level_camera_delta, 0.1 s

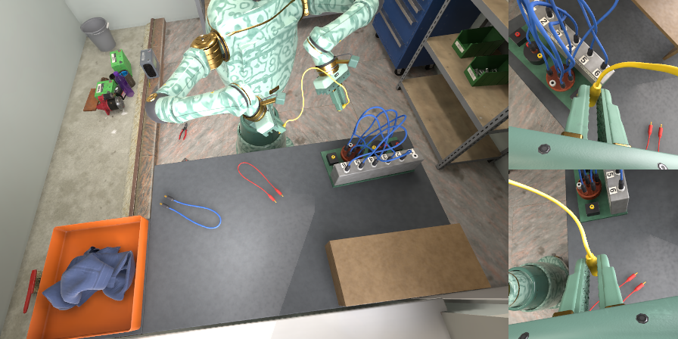R 37 667 489, 56 82 14, 24 1 -97, 11. L 241 672 571, 42 80 -43, -72 0 -69, 10. Base. Camera 1028, -6 89 45, 100 7 0

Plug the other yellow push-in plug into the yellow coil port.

R495479478501501497490 L504496503498500499490 B500500500
